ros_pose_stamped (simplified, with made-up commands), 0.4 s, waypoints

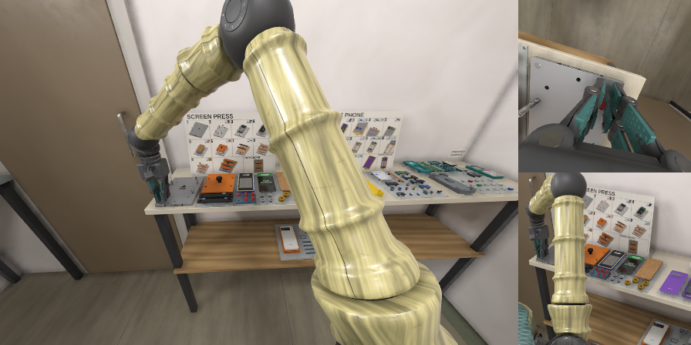R 788 -54 35, 0 1 -100, 52 85 1, 11. Base. Head -35 28. Camera 125 -52 432, 72 -50 -48, -57 -82 0
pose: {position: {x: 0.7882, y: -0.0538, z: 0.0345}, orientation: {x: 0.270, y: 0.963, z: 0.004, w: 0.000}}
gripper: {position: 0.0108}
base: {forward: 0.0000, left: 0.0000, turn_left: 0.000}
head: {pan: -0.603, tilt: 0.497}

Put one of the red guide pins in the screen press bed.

pose: {position: {x: 0.7876, y: -0.0534, z: 0.0305}, orientation: {x: 0.270, y: 0.963, z: 0.002, w: -0.002}}
gripper: {position: 0.0069}
